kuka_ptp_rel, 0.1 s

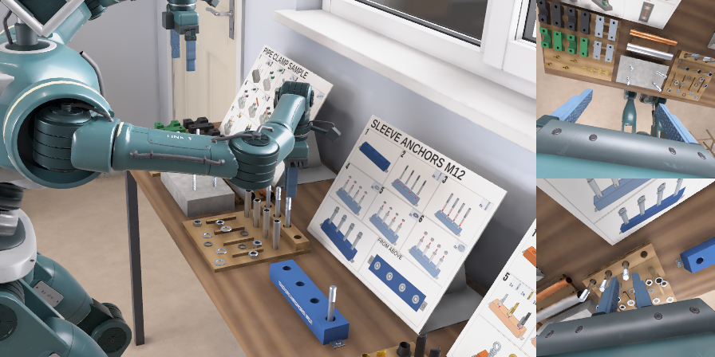R joints 81 22 -80 76 -99 95 -111, 533 -95 883, -1 0 -100, -27 -96 0, 24. L joints 115 55 -87 106 -69 108 -125, 402 253 1089, 0 0 -100, 0 -100 0, 110. Torso joints 337. Base. Camera -84 -1330 1547, 38 82 -42, 92 -40 4

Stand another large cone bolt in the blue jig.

R: PTP_REL {A1 -0.62, A2 -0.03, A3 -0.31, A4 -0.18, A5 -0.43, A6 -0.69, A7 -0.14}
